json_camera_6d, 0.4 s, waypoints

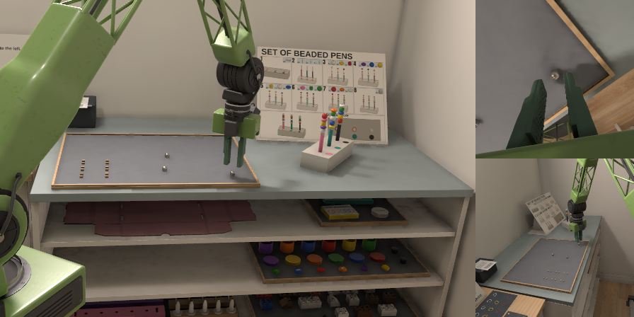R -12 19 1493, -7 93 35, 94 18 -29, 24. Base. Camera 579, 8 -93 -35
{"arm": {"position": [-0.012, 0.019, 1.493], "rotation": [0.330, -0.307, 0.893, 0.941, 0.181, -0.286], "gripper": 0.024}, "base": [0.000, 0.000, 0.000]}

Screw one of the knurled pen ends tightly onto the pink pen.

{"arm": {"position": [-0.014, 0.047, 1.503], "rotation": [0.332, -0.310, 0.891, 0.940, 0.185, -0.285], "gripper": 0.024}, "base": [0.000, 0.000, 0.000]}
